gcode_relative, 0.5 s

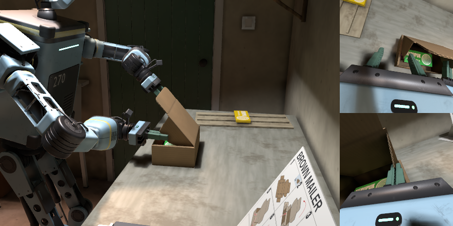R 516 -108 108, 99 -10 -5, -11 -99 -9, 2. L 483 141 182, 72 -2 -70, 1 -100 4, 67. Base. Camera 712 -1236 556, -15 94 -30, 99 16 0

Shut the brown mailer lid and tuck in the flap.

T1 G91 G1 X0.1 Y-0.5 Z0.4 A0.0 B0.0 C0.0 S0.2
T2 G91 G1 X24.9 Y13.8 Z75.6 A11.7 B13.8 C-28.0 S68.8
